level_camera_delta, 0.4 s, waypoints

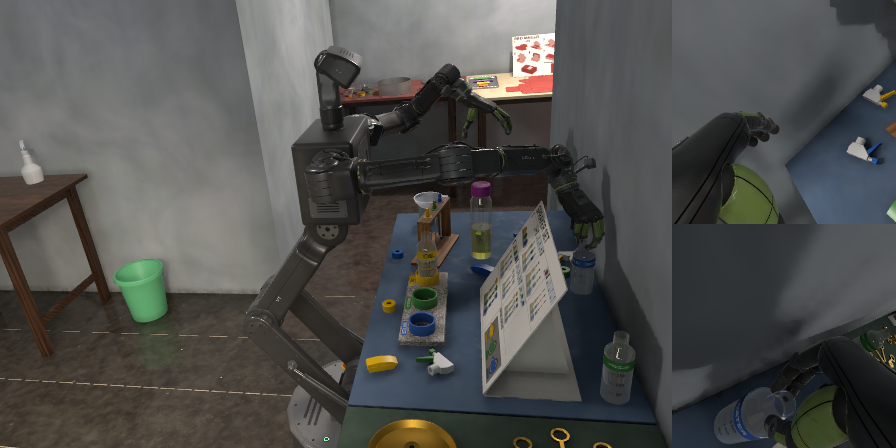R 560 695 1274, 0 100 0, 38 0 -92, 19, tips 15 29 124, 24 63 125, 6 63 125, -10 40 60, -21 39 55. L 423 525 1737, 10 99 -4, -91 11 40, 96, tips 15 21 118, 21 -115 119, 4 -115 120, -13 -116 116, -29 -113 96. Base. Camera 1642, -5 41 91, 99 11 0

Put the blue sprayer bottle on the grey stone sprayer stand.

R497448500500499500485t501517495i499492498m500491496r500501497l500502497 L500499499501500500500t500500500i500500500m500500499l500500500 B500500500
